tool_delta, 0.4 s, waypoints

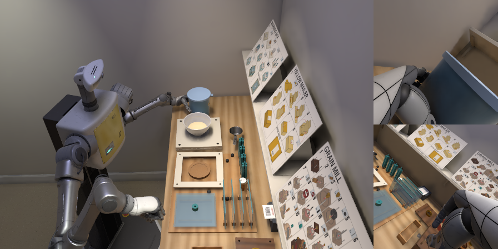R -182 1079 796, 16 99 4, 95 -16 26, 6, tips 16 35 134, 17 67 135, 7 47 80, -11 44 71. L -16 1368 1887, 79 23 -57, -58 0 -81, 104, tips 8 16 129, 25 -126 125, 6 -122 129, -11 -119 128. Base. Camera 1432, -4 63 78, 100 6 0

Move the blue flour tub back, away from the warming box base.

R500500500500500500501t500500500i500499500m500500500r500500500 L500500500t499465504i499518506m500514503r500506501 B500500500
